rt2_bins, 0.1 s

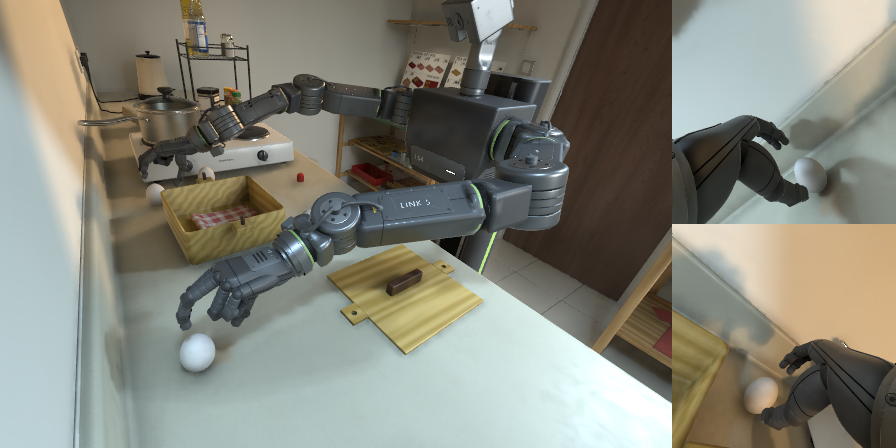R 785 -262 72, 39 -10 -92, 89 -22 40, 55, tips 13 7 105, 20 74 105, 5 75 105, -8 34 55, -18 33 49. L 795 236 76, 53 2 -85, -85 -4 -53, 56, tips 13 -5 105, 20 -73 105, 5 -75 105, -8 -34 55, -18 -33 50. Base. Camera 838 552 403, -49 -70 -52, -84 54 7

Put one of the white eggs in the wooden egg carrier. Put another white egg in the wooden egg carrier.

0 131 127 122 128 127 128 76 128 124 128 128 130 128 128 130 128 128 128 129 128 128 128 132 128 121 128 128 128 119 128 128 128 128 128 128 128 128 128 128 128 128 128 127 127 128 128 128
